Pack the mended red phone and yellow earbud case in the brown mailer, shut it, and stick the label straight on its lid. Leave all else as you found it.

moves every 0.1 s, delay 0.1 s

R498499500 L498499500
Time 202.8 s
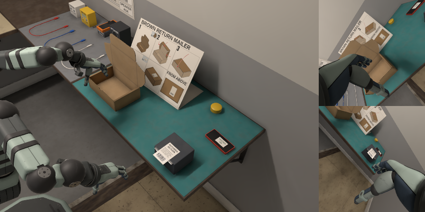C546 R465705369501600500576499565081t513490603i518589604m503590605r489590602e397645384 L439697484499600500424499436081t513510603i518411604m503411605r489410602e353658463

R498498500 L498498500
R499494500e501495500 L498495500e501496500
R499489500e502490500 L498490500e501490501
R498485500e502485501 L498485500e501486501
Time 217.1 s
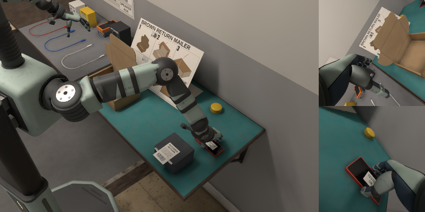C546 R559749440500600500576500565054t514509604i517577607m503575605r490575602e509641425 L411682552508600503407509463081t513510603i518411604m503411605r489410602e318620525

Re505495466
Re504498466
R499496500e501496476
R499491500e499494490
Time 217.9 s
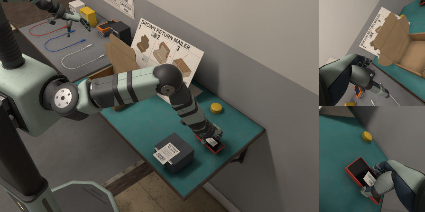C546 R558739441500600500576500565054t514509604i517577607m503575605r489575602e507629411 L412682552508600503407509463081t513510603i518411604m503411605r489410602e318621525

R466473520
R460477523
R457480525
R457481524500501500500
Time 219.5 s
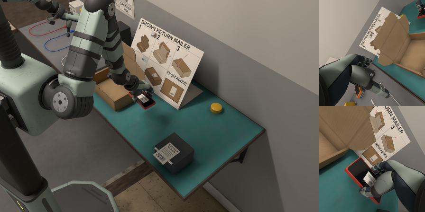C546 R481717482500600500576500565054t513509604i517577607m503575605r489575602e452601457 L411683552508600503408509463081t513510603i518411604m503411605r489410602e318620525

R460499528e489507510
R465500535500499500500e502511511
R469500539e509516513
R470501541501499500500e505518515
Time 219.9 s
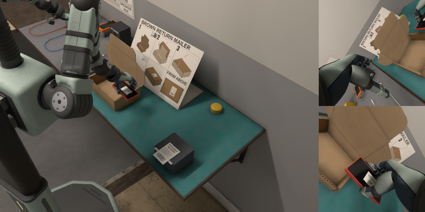C546 R463717497500600499576500565054t513509604i517577607m503575605r489575602e451605462 L411682552508600503407509463081t513510603i518411604m503411605r489410602e318620525

R470501542501498500500e503521517
R470500541e502524518
R472503539500498500500e501527519
R475507537e501532520
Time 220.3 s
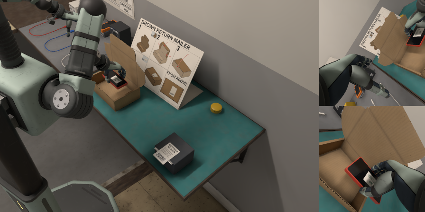C546 R450718516500600500575500567054t513509604i517577607m503575605r489575602e451616470 L411683552509600503408509463081t513510603i518411604m503411605r489410602e318620525

R485517529501499501500e506538520
R496530518e507541518
R502537509e507541515
R502537502e506540512
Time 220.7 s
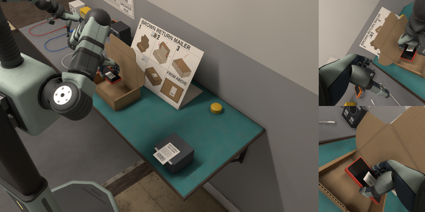C546 R445728528500600500574501568054t513509604i517577607m503575605r489575602e454633478 L411683552509600503408509463081t513510603i518411604m503411605r489410602e318620525

R501534499e507537508
R500532498e505535506
R500525498e501528505
R500517499
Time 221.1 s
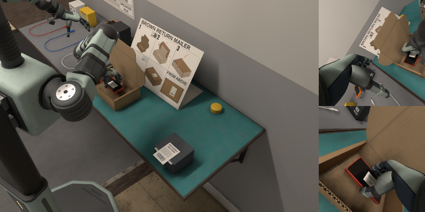C546 R446743528500600500574500568054t513509604i517577607m503575605r489575602e456647480 L411683552508600503407509463081t513510603i518411604m503411605r489410602e318620525

R500510499
R501505498t499517498m500489499e502509501
R501502498e502507501
R501500498500500500500e502504500
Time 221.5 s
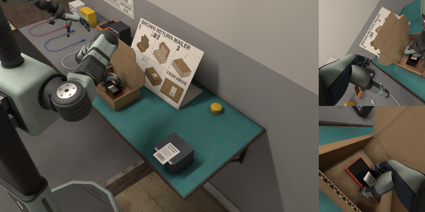C546 R446748528500600500574500568054t513509604i517577607m503575605r489575602e457650480 L411683552509600503408509463081t513510603i518411604m503411605r489410602e318620525

Re501502500
hold
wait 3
R501499498
hold
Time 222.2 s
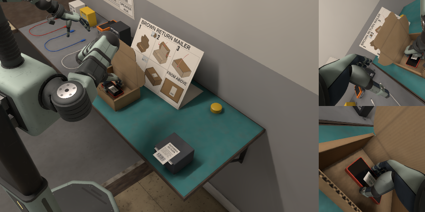C546 R446748528500600500574500568054t513509604i517577607m503575605r489575602e457651480 L411683552509600503408509463081t513510603i518411604m503411605r489410602e318620525

hold
Rt499515498m501490499
Rt500507500i500499500m500495500r500498500
Rt500499500i500501500m500500501r500501500
Rm500501500
Ri500501500r500501500
Rt499500500i500501500m500501499r500501500
Rt500499500i500502500m500502500r500502500
